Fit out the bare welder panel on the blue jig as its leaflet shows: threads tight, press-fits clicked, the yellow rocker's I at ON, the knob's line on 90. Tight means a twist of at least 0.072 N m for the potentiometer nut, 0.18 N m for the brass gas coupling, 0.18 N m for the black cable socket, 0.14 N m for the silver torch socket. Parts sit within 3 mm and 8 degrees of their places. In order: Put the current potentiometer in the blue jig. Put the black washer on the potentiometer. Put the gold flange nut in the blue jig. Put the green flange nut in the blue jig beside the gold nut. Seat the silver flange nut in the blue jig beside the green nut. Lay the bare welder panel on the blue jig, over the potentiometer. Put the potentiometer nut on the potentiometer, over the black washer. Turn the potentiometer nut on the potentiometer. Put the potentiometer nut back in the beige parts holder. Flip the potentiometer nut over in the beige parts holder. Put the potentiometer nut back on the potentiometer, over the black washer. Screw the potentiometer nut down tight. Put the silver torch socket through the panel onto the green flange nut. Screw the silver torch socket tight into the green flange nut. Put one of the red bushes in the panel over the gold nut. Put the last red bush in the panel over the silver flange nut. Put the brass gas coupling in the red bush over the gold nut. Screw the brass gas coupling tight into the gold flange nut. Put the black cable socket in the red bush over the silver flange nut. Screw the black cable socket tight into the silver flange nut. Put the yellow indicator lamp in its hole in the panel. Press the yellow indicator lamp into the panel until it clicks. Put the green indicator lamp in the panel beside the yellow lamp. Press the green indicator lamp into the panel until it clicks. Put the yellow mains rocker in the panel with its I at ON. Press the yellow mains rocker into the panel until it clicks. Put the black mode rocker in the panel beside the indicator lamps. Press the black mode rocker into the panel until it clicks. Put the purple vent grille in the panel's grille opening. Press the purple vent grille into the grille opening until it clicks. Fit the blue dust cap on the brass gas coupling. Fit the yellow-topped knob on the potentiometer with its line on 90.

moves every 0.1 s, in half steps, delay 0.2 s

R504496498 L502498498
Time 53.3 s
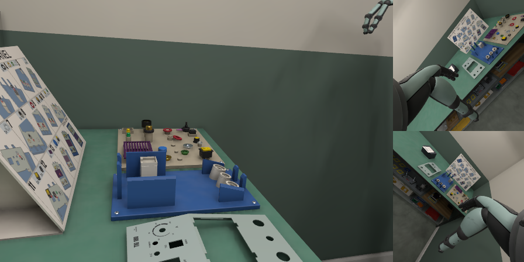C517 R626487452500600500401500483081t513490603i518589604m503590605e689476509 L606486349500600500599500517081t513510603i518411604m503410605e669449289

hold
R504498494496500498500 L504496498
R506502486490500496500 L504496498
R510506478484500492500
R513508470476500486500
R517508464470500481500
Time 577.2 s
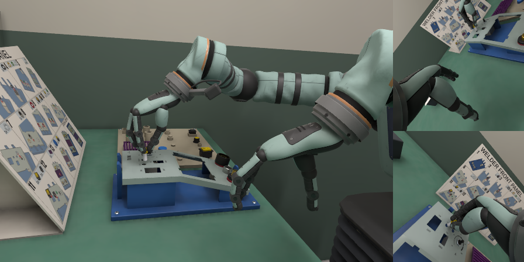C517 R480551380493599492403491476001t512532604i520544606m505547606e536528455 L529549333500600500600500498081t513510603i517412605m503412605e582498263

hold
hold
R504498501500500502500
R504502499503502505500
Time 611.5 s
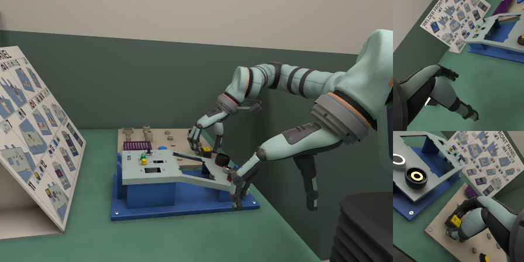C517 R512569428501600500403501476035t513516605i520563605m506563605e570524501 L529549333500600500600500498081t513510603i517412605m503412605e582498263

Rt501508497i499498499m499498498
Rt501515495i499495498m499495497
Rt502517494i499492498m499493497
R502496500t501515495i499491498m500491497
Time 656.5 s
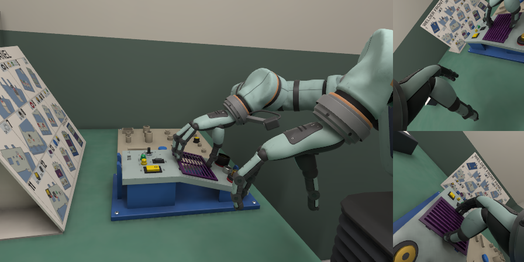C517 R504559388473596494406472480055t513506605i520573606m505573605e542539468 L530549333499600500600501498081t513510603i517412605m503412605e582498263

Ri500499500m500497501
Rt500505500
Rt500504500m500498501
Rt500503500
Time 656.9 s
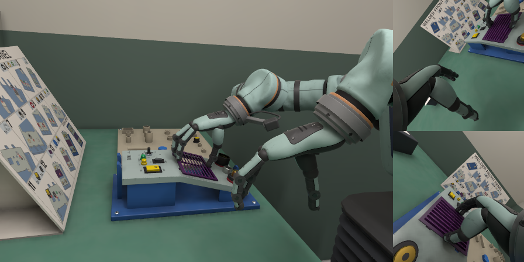C517 R504559388473596494406472480055t513505605i520572605m505573604e542539468 L530549333499600500600501498081t513510603i517412605m503412605e582498263

Rt500502500i500501500m500499501
R498518500t500501500
R496520501
R496522501
R496524499t501500500
Rm501500502
Ri500501500
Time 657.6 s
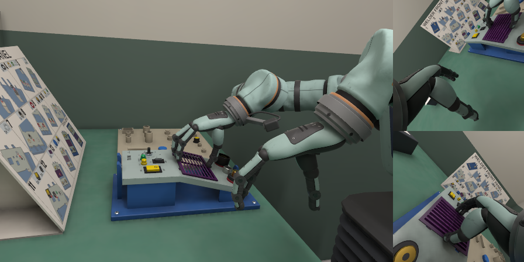C517 R504559387473596494406472480056t512505605i520573605m505573603e542540468 L530549333499600500600501498081t513510603i517412605m503412605e582498263

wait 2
R498514500
R500504502
R502494502t500501500
R507488496i500499500m500499502
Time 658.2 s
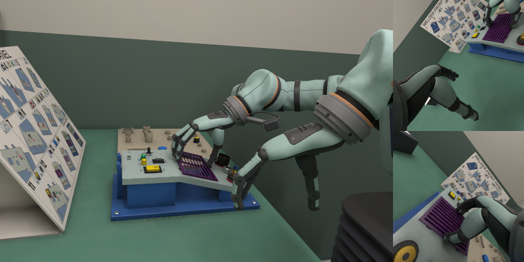C517 R504559388473596494406472480056t513505604i520573605m505573603e542540468 L530549333500600500600500498081t513510603i517412605m503412605e582498263

R512486481500498498500i500499500m500499501
R516488466500496500500t500499500i500501500m500501500
R515496462500496500500t500499500
R509500472
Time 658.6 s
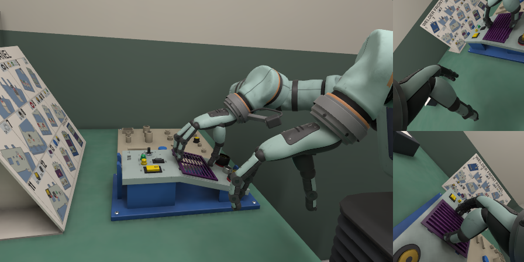C517 R504558386475596494406474479055t513505604i520573605m506573605e541538467 L529549333500600500600500498081t513510603i517412605m503412605e582498263

hold
hold
R500496498500504500500 L502496502
R498496498
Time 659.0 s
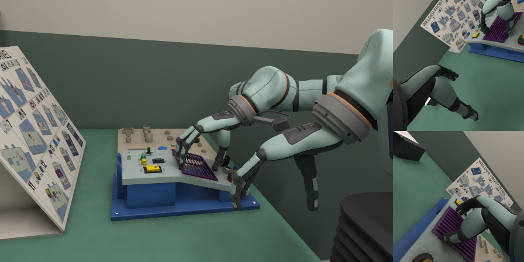C517 R506558380475597493406474478057t513505604i520574605m506574605e539538461 L529549333500600500600501498081t513510603i517412605m503412605e582498263

R499496515500500500500
R499496535500496500500
R498496539
R496496531
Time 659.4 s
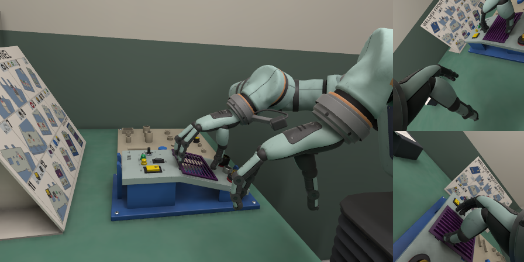C517 R505557382475597494406474478057t513505604i520574605m506574605e539538462 L529549333500600501600500498081t513510603i517412605m503412605e583498263

R498498519
R500498508
R501498504
hold
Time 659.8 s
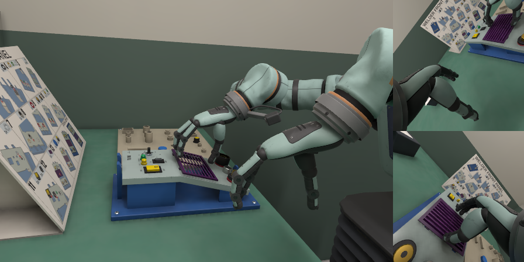C517 R504557388475597493406474477057t513505604i520574605m506574605e542538469 L529549333500600500600500498081t513510603i517412605m503412605e583498263

hold
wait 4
R508498480
R512500461502498500500
R512502459
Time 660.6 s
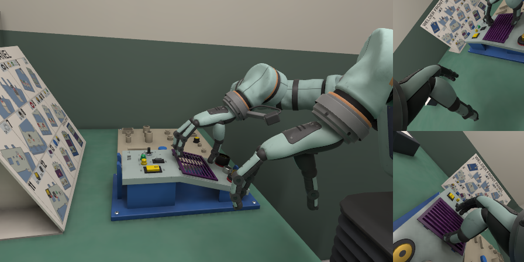C517 R504557388475597494406474478057t513505604i520574605m506574605e542538469 L529549333500600500600500498081t513510603i517412605m503412605e583498263

R510502467
R505502483
R503502495
R502502500
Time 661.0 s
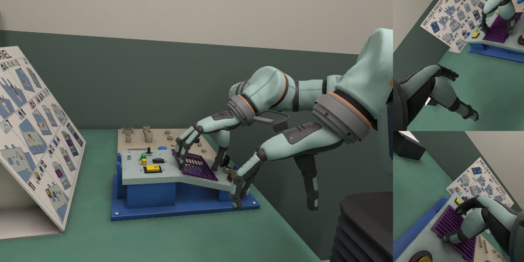C517 R506558380475597494406474477057t513505604i520574605m506574605e539538461 L529549333500600500600500498081t513510603i517412605m503412605e582498263

hold
hold
R500498500500502500500
hold
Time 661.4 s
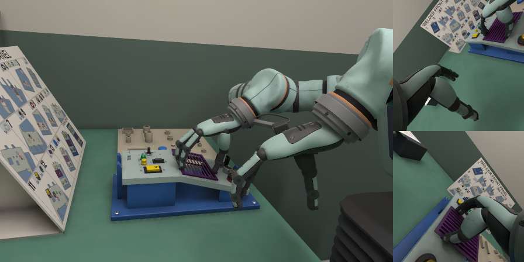C517 R506559379475597494406474477057t513505604i520574605m506574605e539539460 L529549333500600500600500498081t513510603i517412605m503412605e583498263

R500498500498502500500
Rm500501501
R500498500500502500500
R498498500500502500500
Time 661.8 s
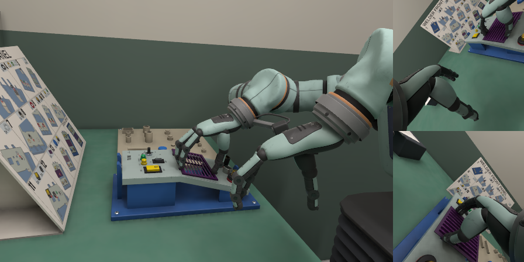C517 R506559379475597494406474478057t513504604i520574605m506573605e539539460 L529549333500600500600500498081t513510603i517412605m503412605e583498263

Rm500502500
R498498500500502500500
Rt500502500
hold
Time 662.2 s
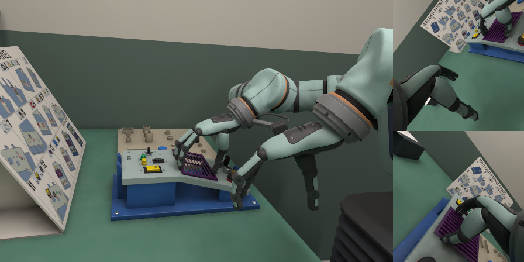C517 R506559379475597494406474479058t513503604i520574605m506573605e539539460 L529549333500600500600500498081t513510603i517412605m503412605e583498263

hold
Rt500504501m500499500
hold
Rt500505501
R502492502t500505500
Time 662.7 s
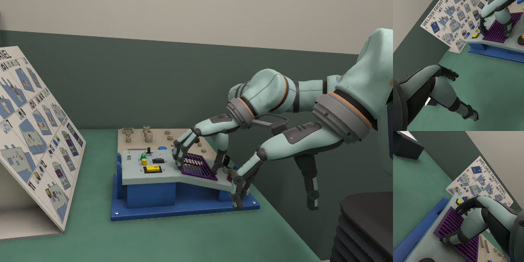C517 R505559379475597494406474480059t513503605i520574605m506575605e539539459 L529549333500600500600500498081t513510603i517412605m503412605e583498263

R503490505
R500490522500498500500
R500494539500494500500t500501500
R498498541t500498500
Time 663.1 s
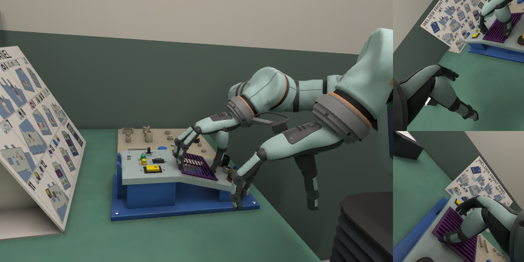C517 R505558380475597494406474479055t513506605i520574605m506574605e539538460 L529549333500600500600500498081t513510603i517412605m503412605e583498263

R497500533500498500500
R499500516
hold
hold
